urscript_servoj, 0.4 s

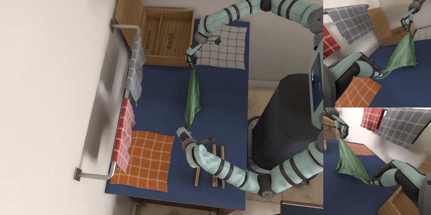R joints 49 55 -40 88 105 -51 14, 573 -169 119, -8 44 -89, 85 49 17, 0, tips 14 35 105, 19 42 106, 3 38 105. L joints 40 31 -8 86 93 -83 12, 576 163 121, -6 -41 -91, -80 57 -20, 0, tips 12 -37 105, 18 -43 106, 2 -39 106. Torso joints 236. Base. Camera 519 560 1364, 13 -37 -92, -99 -12 -9
servoj([0.8597, 0.9575, -0.7056, 1.5412, 1.8242, -0.8934, 0.2464]) # right
rq_move(255) # right
set_thumb([0.014, 0.035, 0.105]) # right
set_index([0.019, 0.042, 0.106]) # right
set_middle([0.003, 0.038, 0.105]) # right
servoj([0.7006, 0.5479, -0.1440, 1.4988, 1.6297, -1.4517, 0.2133]) # left
rq_move(255) # left
set_thumb([0.012, -0.037, 0.105]) # left
set_index([0.018, -0.043, 0.106]) # left
set_middle([0.002, -0.039, 0.106]) # left
set_torso([0.236])
set_base([0.000, 0.000, 0.0000])

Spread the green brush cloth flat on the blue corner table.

servoj([0.8570, 0.9657, -0.7017, 1.5454, 1.8324, -0.8970, 0.2447]) # right
set_thumb([0.015, 0.055, 0.097]) # right
set_index([0.016, 0.029, 0.099]) # right
set_middle([0.004, 0.033, 0.102]) # right
servoj([0.7018, 0.5551, -0.1412, 1.4997, 1.6381, -1.4567, 0.2157]) # left
set_thumb([0.014, -0.057, 0.097]) # left
set_index([0.016, -0.027, 0.098]) # left
set_middle([0.004, -0.033, 0.102]) # left
set_base([0.000, 0.000, 0.0002])
